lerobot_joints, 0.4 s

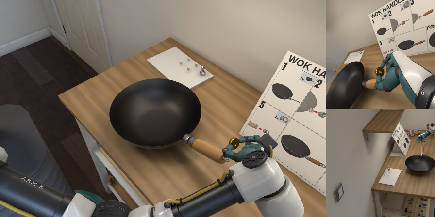R joints 45 50 66 94 -87 20, 555 -425 161, -5 87 -49, 98 -4 -17, 16, tips 15 23 108, 18 63 108, 6 45 62, -10 43 56, -22 42 51. Torso joints 315. Base. Camera 186 -645 732, 39 55 -74, 80 -60 -3
{"j1.pos": 45.4, "j2.pos": 50.2, "j3.pos": 65.8, "j4.pos": 94.1, "j5.pos": -86.8, "j6.pos": 20.4, "grip.pos": 16, "thumb_x.pos": 15.4, "thumb_y.pos": 23.3, "thumb_z.pos": 107.7, "index_x.pos": 17.9, "index_y.pos": 63.4, "index_z.pos": 108.4, "middle_x.pos": 6.2, "middle_y.pos": 44.9, "middle_z.pos": 62.4, "ring_x.pos": -10.3, "ring_y.pos": 43.0, "ring_z.pos": 56.0, "little_x.pos": -22.0, "little_y.pos": 41.8, "little_z.pos": 51.1, "t1.pos": 314.5, "forward.pos": 0.0, "left.pos": 0.0, "turn_left.pos": 0.0}

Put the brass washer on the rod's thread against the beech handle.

{"j1.pos": 40.6, "j2.pos": 53.5, "j3.pos": 57.4, "j4.pos": 104.0, "j5.pos": -85.0, "j6.pos": 16.6, "grip.pos": 1, "thumb_x.pos": 15.4, "thumb_y.pos": 27.3, "thumb_z.pos": 104.7, "index_x.pos": 19.4, "index_y.pos": 53.9, "index_z.pos": 103.7, "middle_x.pos": 6.2, "middle_y.pos": 44.4, "middle_z.pos": 62.6, "ring_x.pos": -10.6, "ring_y.pos": 42.6, "ring_z.pos": 55.5, "little_x.pos": -21.3, "little_y.pos": 40.9, "little_z.pos": 51.8, "t1.pos": 314.5, "forward.pos": 0.0, "left.pos": 0.1, "turn_left.pos": 0.0}
